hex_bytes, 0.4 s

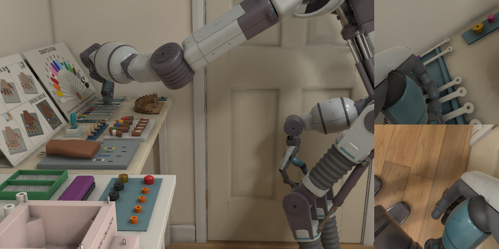R 483 758 1664, 58 77 -25, -72 63 29, 37, tips 21 29 153, 30 87 155, 6 87 154. L -348 409 1745, -1 100 4, 1 4 -100, 0, tips 24 -46 134, 28 -69 136, 9 -54 86. Base. Camera 1204, -1 28 96, 100 2 0

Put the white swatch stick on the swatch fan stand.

800800800800800800B098008008008008008008008008008E386E54D7FD7EF6BFFFD800800800800800800800800800800800800
